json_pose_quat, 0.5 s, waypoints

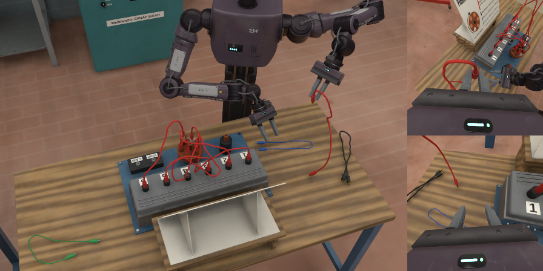R 378 157 148, 54 47 -70, 66 -75 0, 46. L 405 286 429, 52 -37 -77, -58 -81 1, 14. Base. Camera 1649 -6 1590, -65 -7 -76, -11 99 1
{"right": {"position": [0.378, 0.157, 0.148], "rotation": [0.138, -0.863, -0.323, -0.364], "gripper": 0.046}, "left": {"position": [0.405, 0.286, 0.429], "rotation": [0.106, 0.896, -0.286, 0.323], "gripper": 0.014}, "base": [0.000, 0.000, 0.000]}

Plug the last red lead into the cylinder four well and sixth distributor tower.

{"right": {"position": [0.378, 0.156, 0.148]}, "left": {"position": [0.405, 0.286, 0.430], "gripper": 0.000}}
